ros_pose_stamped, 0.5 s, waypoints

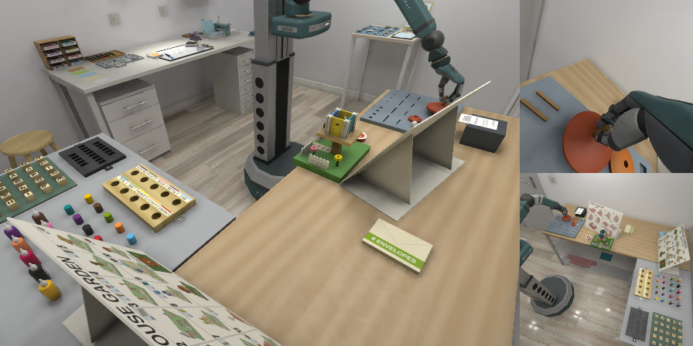R 784 -6 885, 0 0 -100, 100 -3 0, 4, tips 15 37 124, 24 56 126, 6 57 125. Base. Camera 877 -1315 1357, -50 60 -62, 78 63 -2
pose: {position: {x: 0.7836, y: -0.0063, z: 0.8846}, orientation: {x: 0.717, y: 0.697, z: 0.000, w: 0.000}}
gripper: {position: 0.0042}
thumb: {thumb_x: 0.0150, thumb_y: 0.0372, thumb_z: 0.1243}
index: {index_x: 0.0240, index_y: 0.0561, index_z: 0.1260}
middle: {middle_x: 0.0065, middle_y: 0.0567, middle_z: 0.1252}
base: {forward: 0.0000, left: 0.0000, turn_left: 0.000}

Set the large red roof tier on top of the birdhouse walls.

pose: {position: {x: 0.7266, y: -0.1623, z: 0.9608}, orientation: {x: 0.796, y: 0.605, z: 0.002, w: -0.001}}
gripper: {position: 0.0000}
thumb: {thumb_x: 0.0160, thumb_y: 0.0435, thumb_z: 0.1225}
index: {index_x: 0.0232, index_y: 0.0527, index_z: 0.1247}
middle: {middle_x: 0.0063, middle_y: 0.0540, middle_z: 0.1241}
